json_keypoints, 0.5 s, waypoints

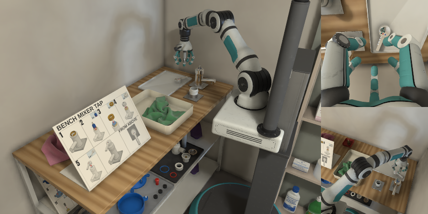R 604 -420 164, -1 0 -100, 47 -88 0, 66, tips 0 -41 147, 39 -13 147, 24 33 147, -24 33 146, -39 -13 147. Base. Camera -122 1144 871, 43 -73 -53, -87 -50 -1
{"arm": {"points": [604.9, -420.4, 283.7, 583.9, -382.1, 163.9, 624.2, -458.5, 163.5], "thumb": [0.0, -41.1, 146.6], "index": [39.5, -13.0, 147.0], "middle": [24.3, 33.3, 146.7], "ring": [-24.4, 33.3, 146.5], "little": [-39.1, -12.8, 146.9]}, "base": [0.0, 0.0, 0.000]}

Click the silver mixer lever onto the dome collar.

{"arm": {"points": [645.2, -411.4, 201.5, 614.1, -381.7, 81.5, 675.9, -441.5, 81.5], "thumb": [0.0, -41.1, 146.7], "index": [39.3, -13.1, 147.0], "middle": [24.2, 33.0, 146.7], "ring": [-24.6, 33.7, 146.5], "little": [-39.5, -13.0, 147.0]}}
